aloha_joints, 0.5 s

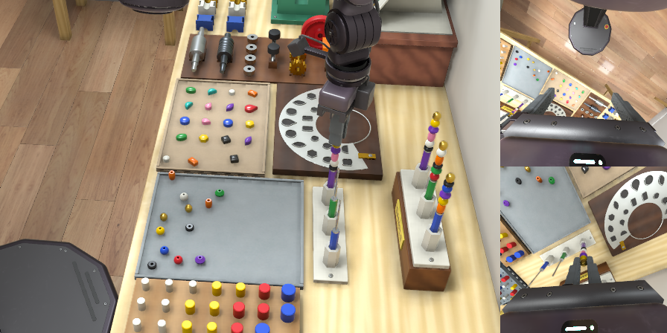R joints 91 38 -110 37 -79 15 142, 602 -452 168, 0 0 -100, 78 62 0, 12. L joints 155 7 -109 116 -46 53 -150, 304 -52 413, 0 0 -100, 0 100 0, 110. Torso joints 856. Base. Camera 85 -1170 922, 32 65 -69, 90 -43 2
[2.711, 0.119, -1.895, 2.018, -0.803, 0.927, -2.621, 1.00, 1.591, 0.669, -1.917, 0.648, -1.371, 0.269, 2.472, 0.11, 0.856, 0.000, 0.000, 0.000]

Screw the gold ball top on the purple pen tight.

[2.711, 0.120, -1.894, 2.021, -0.803, 0.925, -2.620, 1.00, 1.640, 0.661, -2.071, 0.692, -1.307, 0.381, 1.984, 0.21, 0.856, 0.000, 0.000, 0.000]
